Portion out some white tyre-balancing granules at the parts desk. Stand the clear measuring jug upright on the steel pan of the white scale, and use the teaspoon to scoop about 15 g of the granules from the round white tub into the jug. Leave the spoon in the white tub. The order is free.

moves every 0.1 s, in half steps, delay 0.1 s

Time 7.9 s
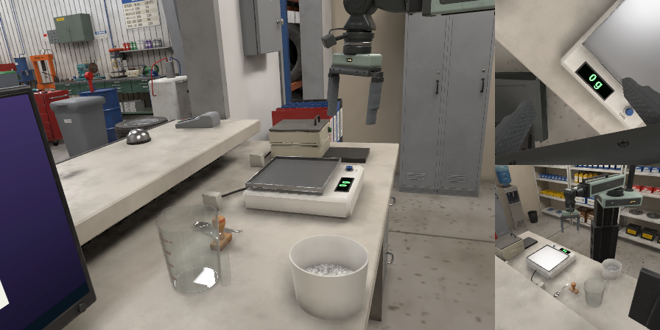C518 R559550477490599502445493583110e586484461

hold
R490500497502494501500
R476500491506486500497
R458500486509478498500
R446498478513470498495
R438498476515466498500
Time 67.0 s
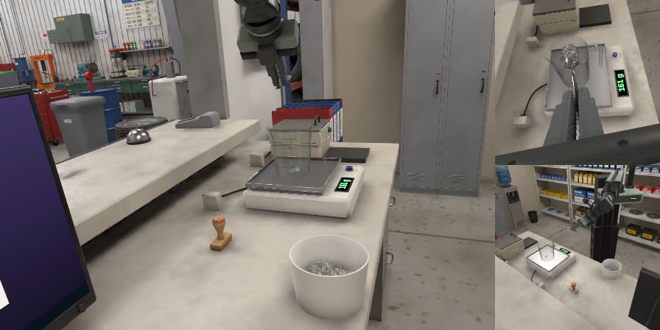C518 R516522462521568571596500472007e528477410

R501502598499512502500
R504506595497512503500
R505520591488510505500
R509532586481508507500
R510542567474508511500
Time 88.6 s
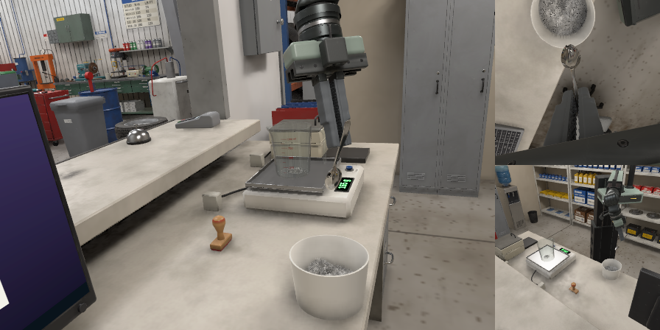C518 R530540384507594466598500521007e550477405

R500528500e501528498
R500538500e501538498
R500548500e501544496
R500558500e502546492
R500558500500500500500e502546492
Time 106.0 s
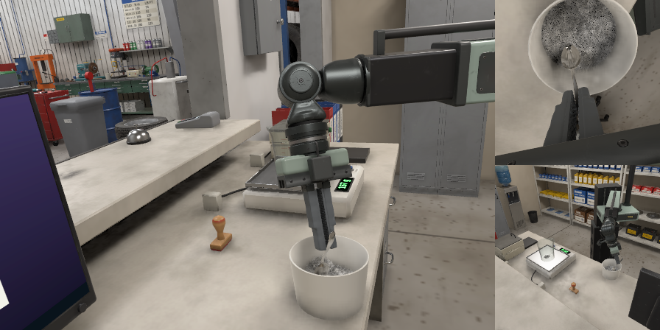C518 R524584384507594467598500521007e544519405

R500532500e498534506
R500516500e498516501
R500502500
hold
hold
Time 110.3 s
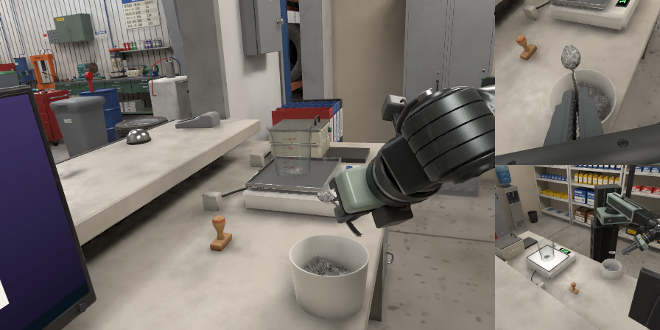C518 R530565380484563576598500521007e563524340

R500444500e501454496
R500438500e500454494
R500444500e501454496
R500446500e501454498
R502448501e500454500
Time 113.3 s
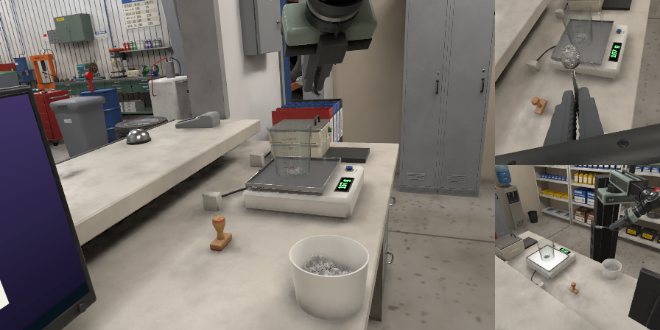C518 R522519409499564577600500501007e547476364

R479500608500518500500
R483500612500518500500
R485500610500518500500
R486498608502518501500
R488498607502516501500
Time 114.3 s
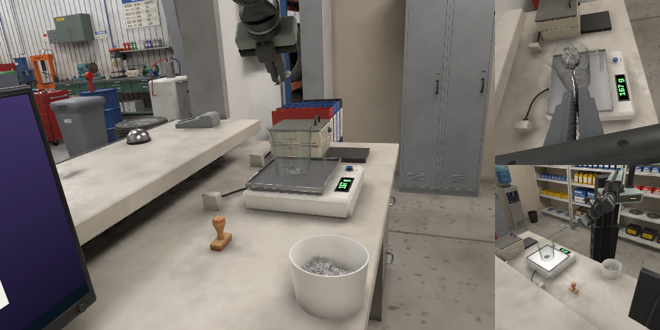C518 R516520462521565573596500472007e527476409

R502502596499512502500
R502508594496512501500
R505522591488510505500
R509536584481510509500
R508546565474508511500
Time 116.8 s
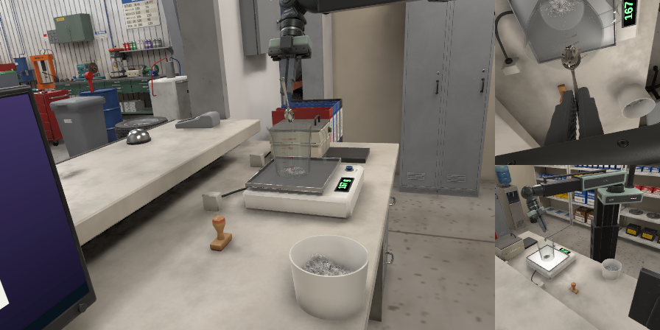C518 R524535509480587455591500459007e555476521

hold
hold
hold
R495500474499496502500
R491498445499492502500
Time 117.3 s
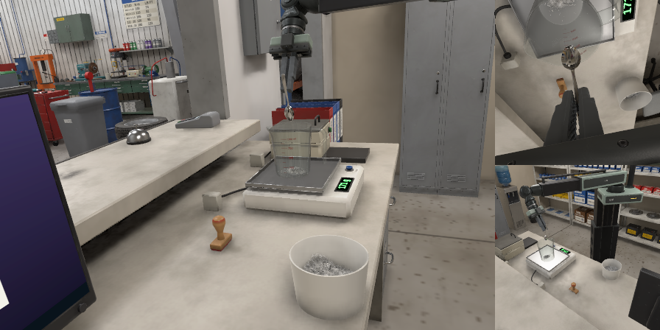C518 R524534509480586453591499459007e555476523

R488498418498488499500
R488496403498486499500
R489498395498486501500
R494498392498484501500
R498498389498484499500
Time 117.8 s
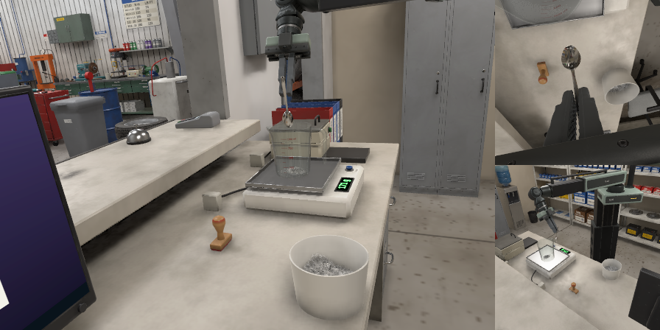C518 R521534483485585450596500472007e550476500

R500500390500484500500
R502502390500484500500
R504502391502484501500
R504502391502484499500
R506502391502484499500
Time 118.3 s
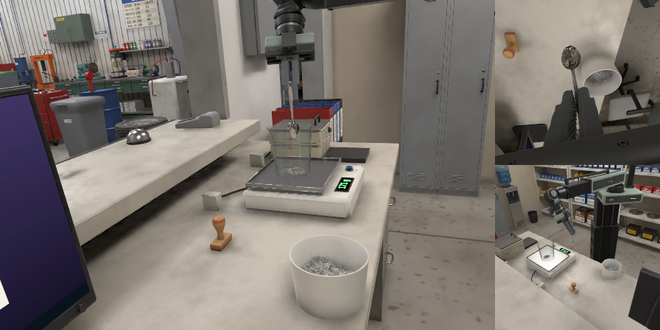C518 R522534454493586450599500486007e548476474

R508504392504484499500
R510506393504484499500
R512506393506484500500
R514506392506484500500
R516508394506484500500
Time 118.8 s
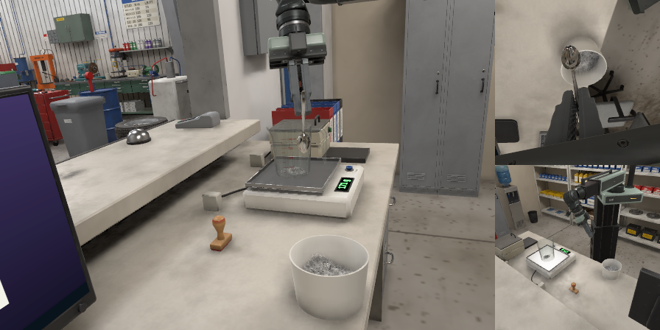C518 R524536428500589454600500499007e547476453

R518508395508484500500
R520508393508484500500
R523508396508484500500
R524508403508486502500
R523506413508488502500
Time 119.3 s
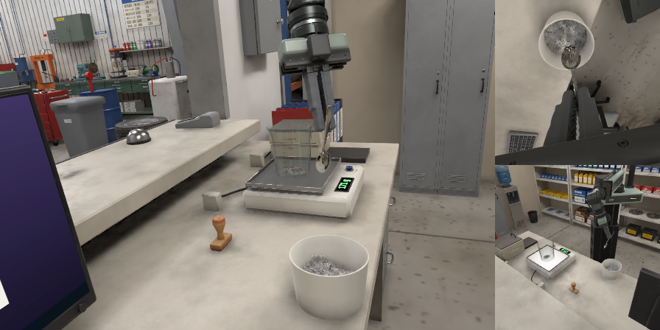C518 R530539398506593463599500515007e551477419

R520504429506490502500
R517504447506492502500
R511502470502494501500
hold
hold
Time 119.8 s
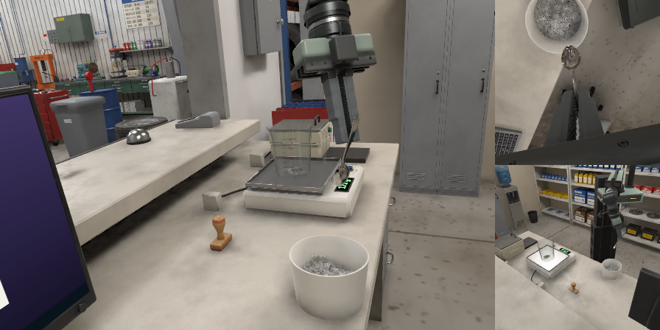C518 R534539386507594467598500521007e554476407

hold
hold
R500506500e500506500
R500516500e501516498
R500528500e501528498
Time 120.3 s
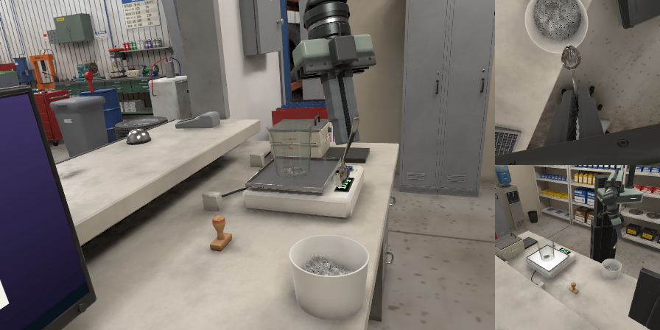C518 R534540386507594467598500521007e554477407

R500538500e501538498
R500550500e501544496
R500558500e502546492
R500560500e502546492
R500556500e501546496
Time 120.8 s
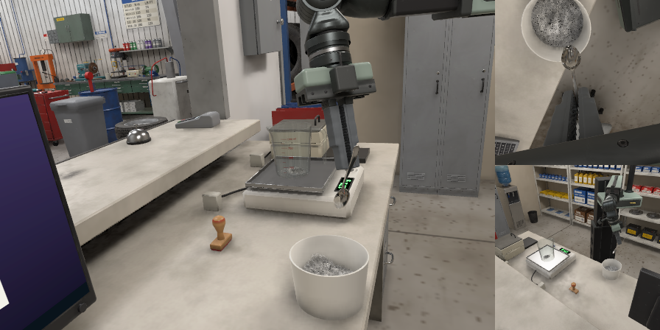C518 R534551386507595468598500521007e554487407

R500556500e501546498
R500556500e501546498
R500556500e501546498
R500556500e501546498
R500556500e501546498
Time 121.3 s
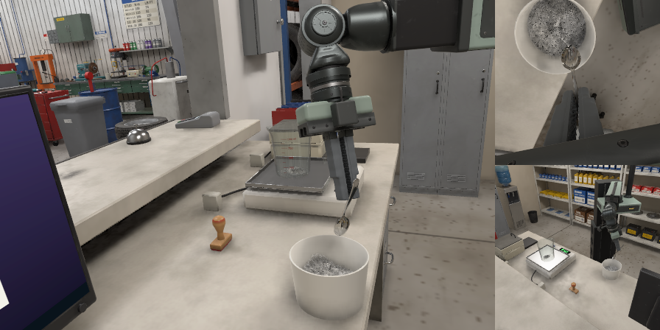C518 R534565386507595468598500521007e554502406

R500558500e501546498
R500556500e501546498
R500556500e500546500
R500556500e501546498
R499556502e501546498
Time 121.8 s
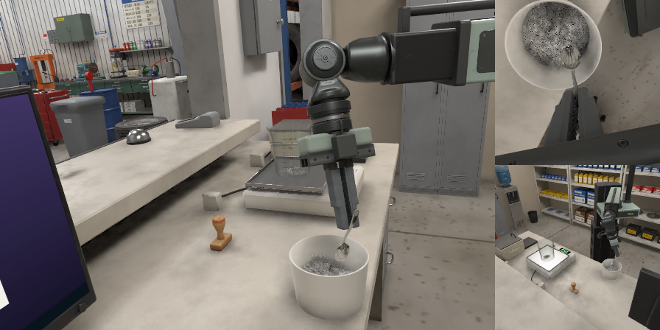C518 R534576386507595468598500521007e554512406

R499556502e501546498
R500554500e500546500
R500546500e501546504
R502532501e500534506
R502516501e501518502
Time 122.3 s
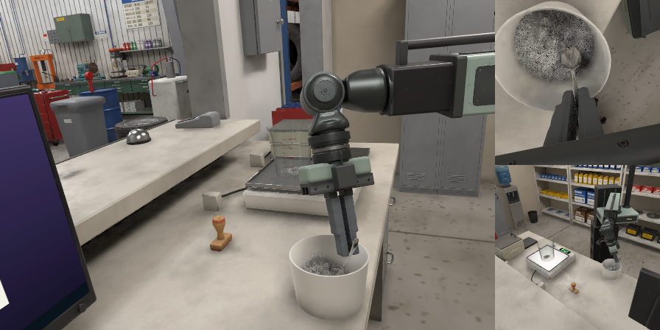C518 R534589386507594467598500521007e553526407

hold
hold
hold
hold
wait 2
R497502503505490495500
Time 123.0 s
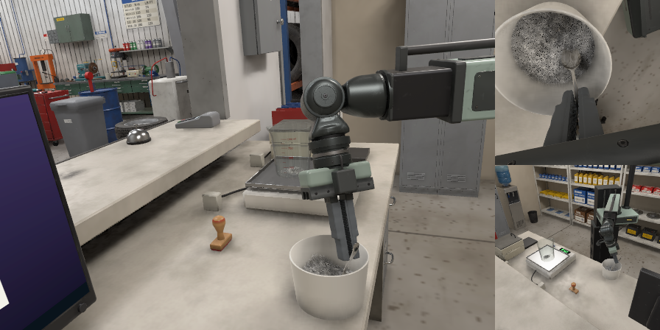C518 R534589386507594467598500521007e554526407

R496504507509478492500
R493504509512472489500
R493504509513470489500
R489504509519474491500
R484506512524480495500
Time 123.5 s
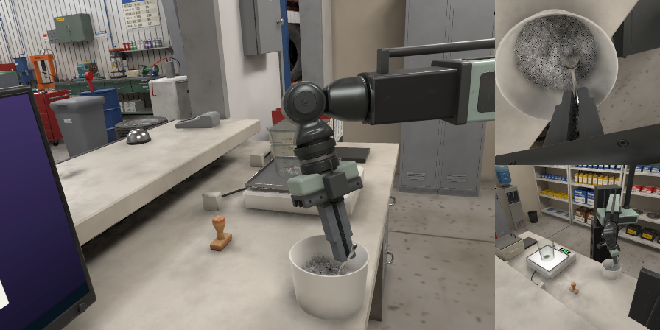C518 R532591388521596481590488541007e542526401

R482508512529492502500
R483510510530504511500
R488508507526514518500
R493508504521518521500
R496506501518522524500
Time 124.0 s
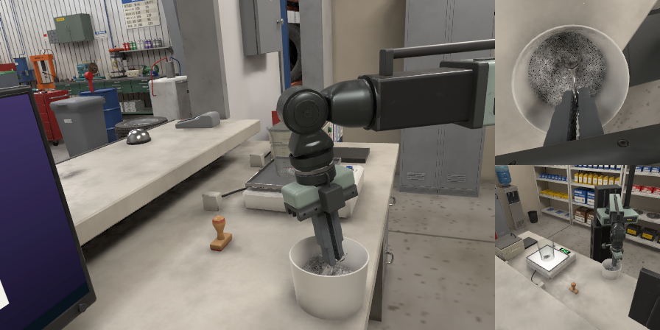C518 R528593391514599502592486536007e542526392

R496502499518522526500
R497494495528516525500
R501482490540510522500
R503468482549506518500
R505454476554502515500
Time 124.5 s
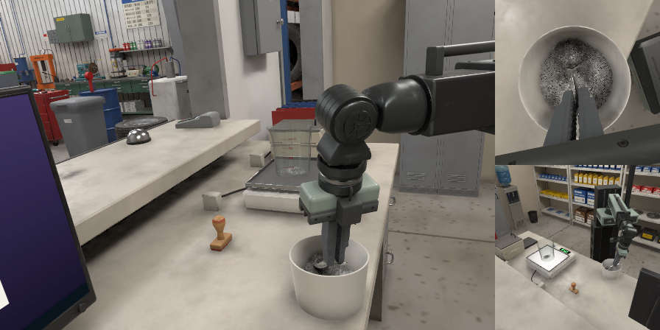C518 R528591389495596526598499521007e554526379

R506440471559500513500
R510428465559500513500
R509422469555500512500
R509422477547500509500
R506430485540500507500
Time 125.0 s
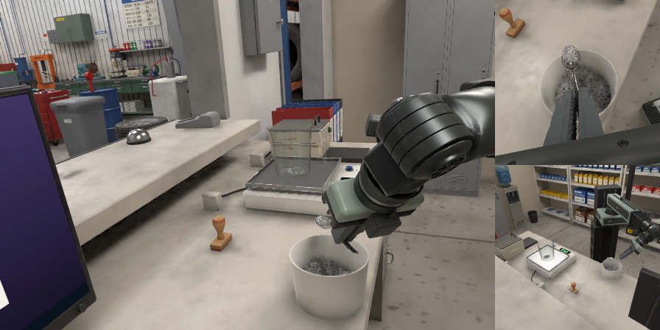C518 R530572381484569571598501521007e563526344

R503444490532500505500
R501466496
hold
hold
R500500500500500500500
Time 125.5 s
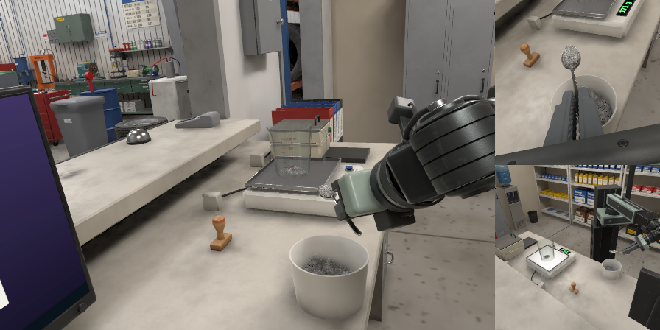C518 R530565380483557580598500521007e564526338

hold
hold
hold
hold
R500494500
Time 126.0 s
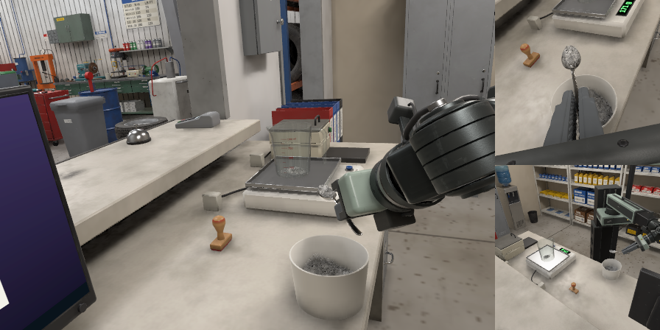C518 R530565380483557580598500521007e564526338

R500484500e498486499
R502472501e500472500
R502460501e500462500
R500450500e499456498
R500442500e497452495
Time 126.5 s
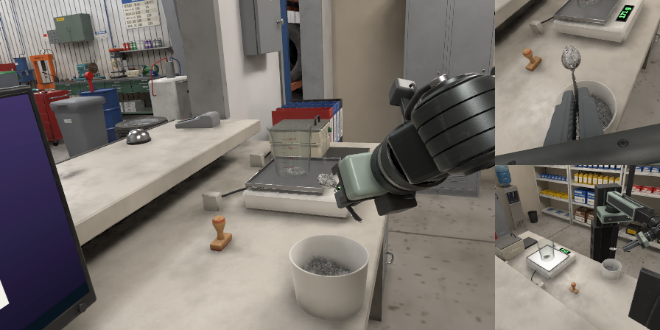C518 R531558380483557580598500521007e564521338

R500440500e499454496
R500442500e499454496
R500446500e499454498
R500446500e499454498
R500448500e498454499
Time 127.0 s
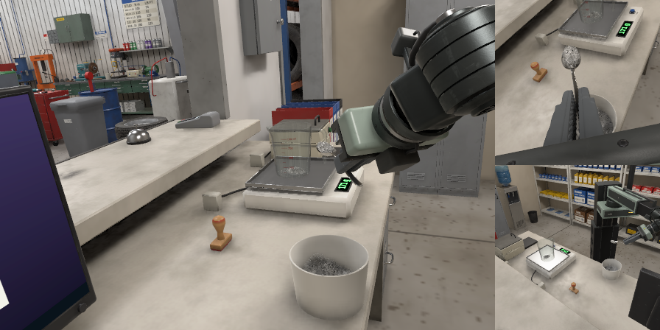C518 R530545380482556581598500521007e564508337

R499448502e498454499
R499448502e498454499
R500446500e499454498
R500446500e499454498
R500446500e499454498
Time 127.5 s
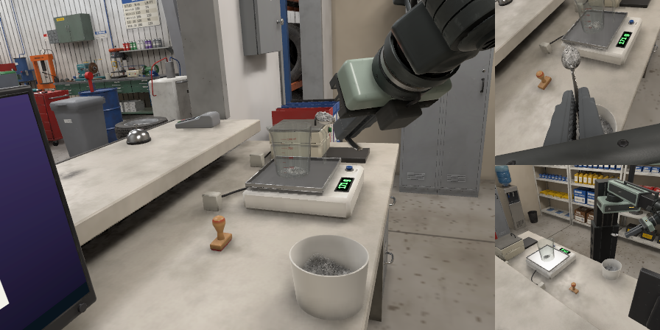C518 R530532380482556581598500521007e564496337

R500448500e498454499
R500450500e498454499
R500448500e498454499
R500450500e498454499
R500458500e499454502
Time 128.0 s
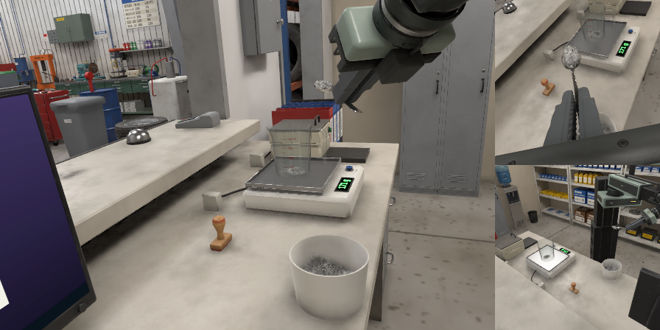C518 R530518380482556581598500521007e564481337

R500470500e499464504
R500484500e499482502
hold
hold
hold
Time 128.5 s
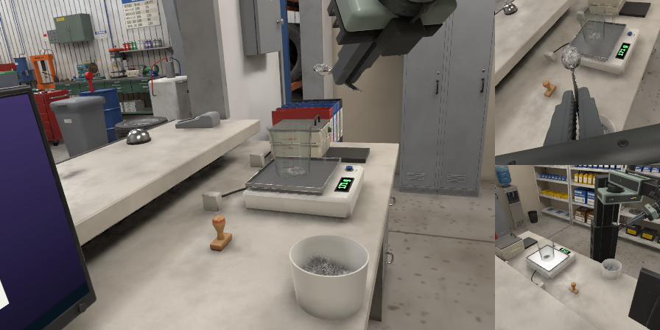C518 R530515380483557580598500521007e564476338

hold
R493498523500506500500
R487498546500510500500
R480500561500512500500
R481498565500512500500
R480498571502514501500
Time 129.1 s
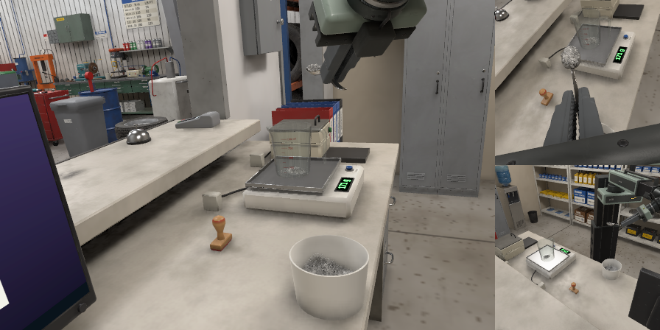C518 R527515389488557581599500514007e559476344

R479498579502514501500
R478498585500516500500
R480498590500516500500
R479498594500516500500
R481498596502516501500
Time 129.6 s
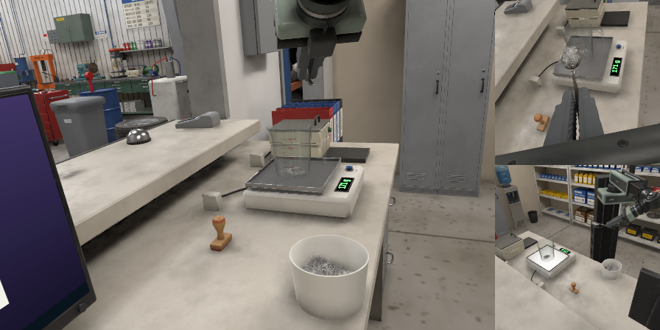C518 R522515414501557582600500498007e545476365

R484498599502516501500
R486498600500516500500
R488498601500516500500
R488498599500514500500
R489498597500514500500
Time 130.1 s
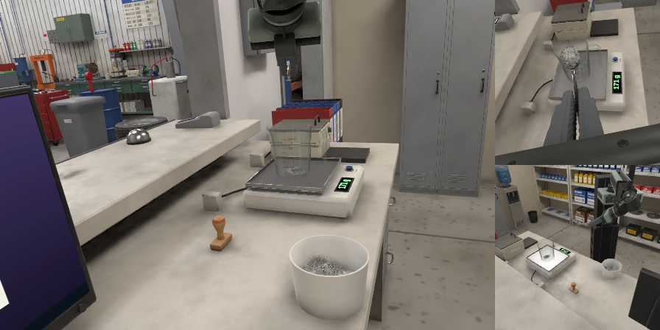C518 R518515440514558581599500484007e534476388

R492498593500514500500
R494498592500512500500
R495500590500512500500
R497500589500512500500
R498500587500512500500
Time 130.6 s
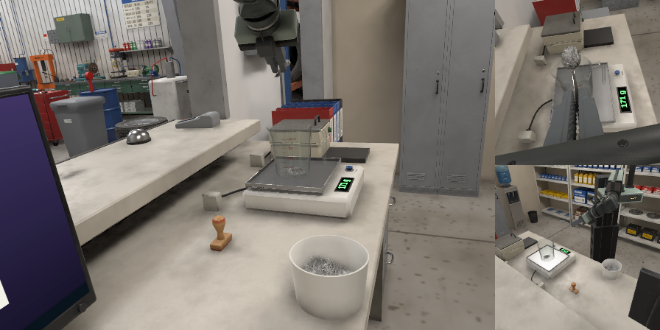C518 R516515464523558578596499472007e525476410

R499500585499512502500
R501504584498510501500
R503516582493510504500
R505530576486510506500
R505544564478508510500
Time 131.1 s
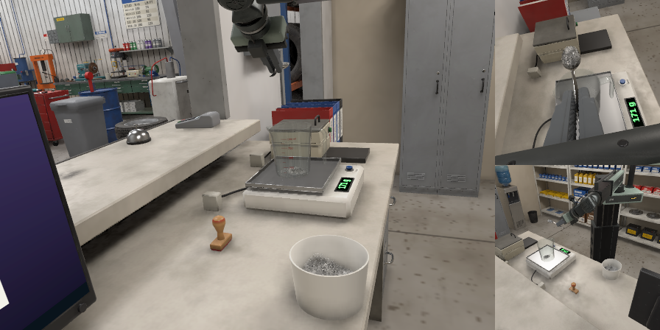C518 R517518484529562573593500463007e521476428

R505550554473506513500
R505552535469504512500
R503552518469500514500
R504550509469500514500
R504546507466500515500
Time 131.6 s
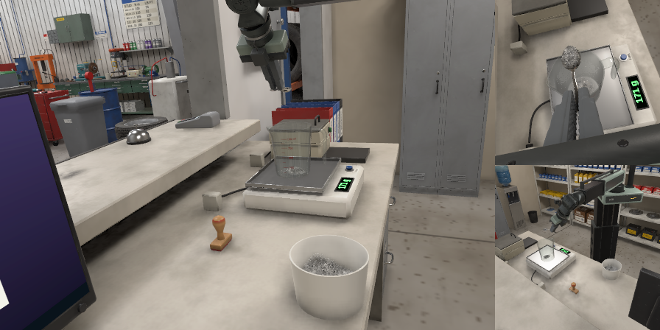C518 R518530494524581554591500459007e524476448

R504542509466500515500
R505536510466500515500
R507534512466500515500
R506528514465500515500
R508522517464500517500
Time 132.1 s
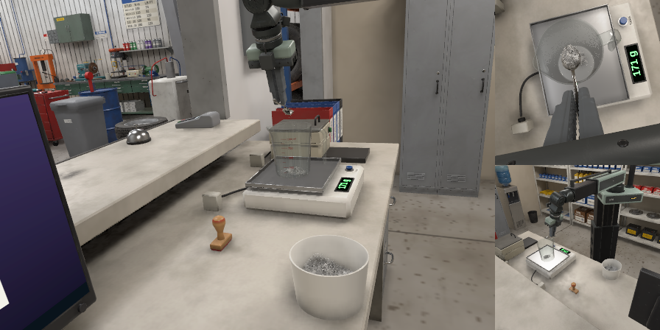C518 R519541497511596524591500459007e534476470

R507516519464500517500
R509510519464500517500
R508504521462500516500
R510496522464500517500
R510490522465500515500
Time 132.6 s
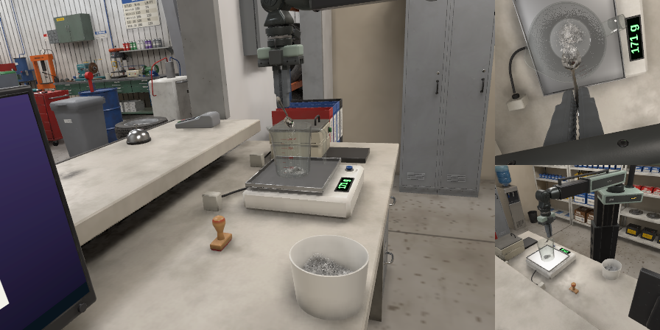C518 R521543502498600494591500459007e542476489

R511482520465500515500
R508478521465500515500
R508474521466500515500
R509470519469500514500
R506472514474500511500
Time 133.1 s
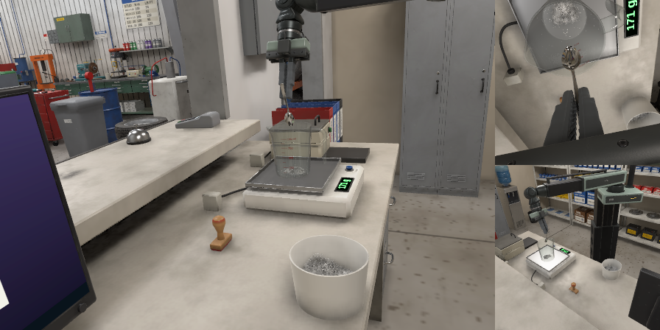C518 R524537508483591462591500460007e553476516

R505476512481500509500
R502486507488500505500
hold
hold
hold
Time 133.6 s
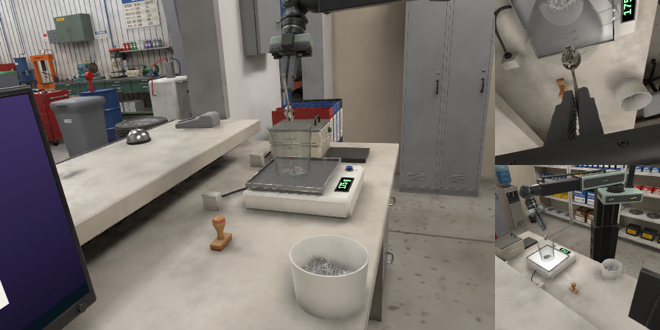C518 R525534509480586454591500459007e555476523

R497500474500496500500
R491498443498492501500
R487498415498488501500
R487498401498486501500
R490498391498484499500
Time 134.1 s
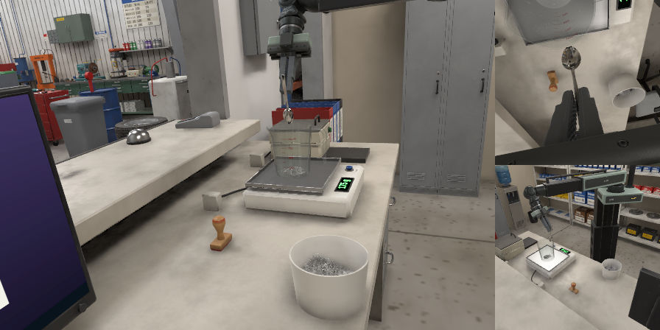C518 R522534494483586451594500467007e552476510

R493498388500484500500
R495502388502484499500
R497504389504482499500
R496508391507482498500
R498512391511484497500
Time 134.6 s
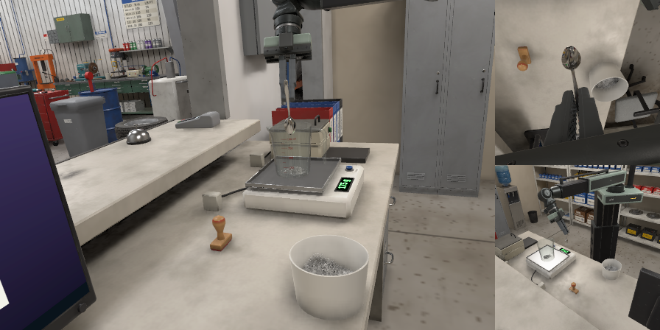C518 R521535464491587452598500482007e548476483

R500514392515484498500
R502516392517484499500
R502516392519484499500
R503518395519486499500
R506518393521486498500
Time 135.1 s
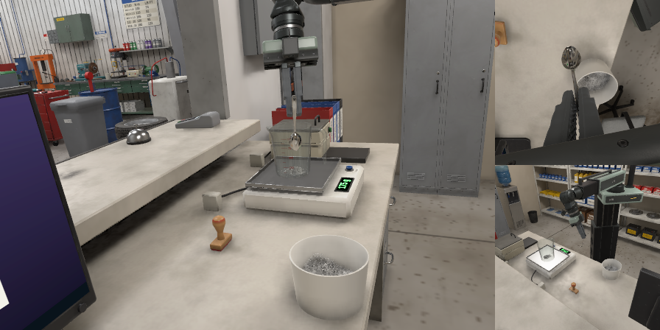C518 R521539436498594466600500496007e545476450

R508516394523486498500
R509514395527484501500
R513512396527484501500
R517508397529484502500
R517504397530486503500
